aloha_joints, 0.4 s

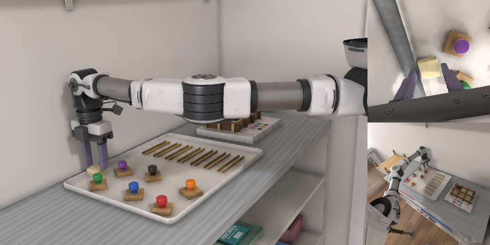R joints -42 92 90 52 88 91 84, 892 183 38, 0 0 -100, -100 9 0, 50. Torso joints 608. Base. Camera 168 886 435, 50 -81 -29, -86 -51 -6
[-0.731, 1.610, 1.573, 0.913, 1.537, 1.593, 1.474, 0.46, 0.608, 0.000, 0.000, 0.000]

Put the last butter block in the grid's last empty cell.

[-0.732, 1.600, 1.579, 0.916, 1.543, 1.582, 1.473, 0.44, 0.608, 0.000, 0.000, 0.000]
